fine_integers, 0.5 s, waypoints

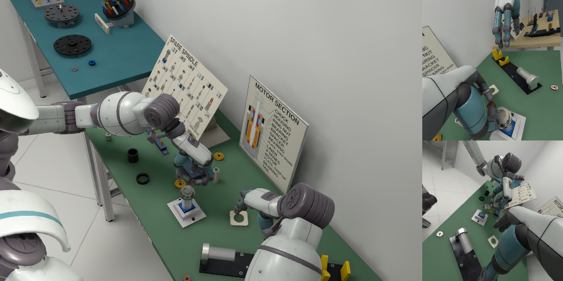R 640 -286 219, -1 1 -100, 4 100 0, 119, tips 21 -14 152, 30 130 154, 6 130 155. L 612 -23 140, -15 -20 -97, -71 70 -4, 6, tips 24 -38 134, 27 -74 136, 9 -55 79. Base. Camera 162 -707 1143, 42 57 -70, 84 -54 7
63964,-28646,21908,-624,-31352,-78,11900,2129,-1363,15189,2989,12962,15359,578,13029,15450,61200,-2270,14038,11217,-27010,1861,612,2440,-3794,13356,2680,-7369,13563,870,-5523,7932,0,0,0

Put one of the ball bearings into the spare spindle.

63981,-28651,21904,-623,-31353,-63,11900,2124,-1353,15192,2996,12954,15362,572,13023,15453,59238,-2315,12752,11210,-26901,1789,0,2522,-4377,13131,2780,-6784,13275,870,-5549,7921,6,17,-2
